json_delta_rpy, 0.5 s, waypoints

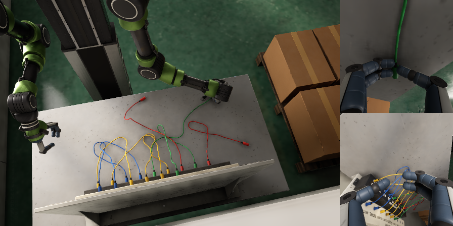R 320 -199 1064, 9 24 -97, -94 34 -1, 24, tips 0 -21 129, 12 20 131, -12 20 130. L 154 573 859, -9 20 -97, -91 -42 0, 4, tips 0 9 126, 12 -12 129, -12 -13 131. Base. Camera 724 216 2153, -37 7 -93, 19 98 0

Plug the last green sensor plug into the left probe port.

{"right": {"position": {"x": 0.0, "y": -0.1, "z": 0.0}, "rotation": {"roll": 0.0, "pitch": -0.1, "yaw": 0.0}, "thumb": {"thumb_x": 0.0, "thumb_y": -0.8, "thumb_z": -0.2}, "index": {"index_x": 0.0, "index_y": -0.2, "index_z": 0.2}, "middle": {"middle_x": 0.0, "middle_y": 0.3, "middle_z": 0.1}}, "left": {"position": {"x": 7.3, "y": -8.7, "z": 84.4}, "rotation": {"roll": -0.4, "pitch": 0.3, "yaw": -14.0}, "grip": 0.00, "thumb": {"thumb_x": 0.0, "thumb_y": -14.6, "thumb_z": -10.7}, "index": {"index_x": 0.0, "index_y": 13.9, "index_z": -7.9}, "middle": {"middle_x": 0.0, "middle_y": 16.0, "middle_z": -9.9}}, "base": {"forward": 0.2, "left": 0.0, "turn_left": 0.0}}
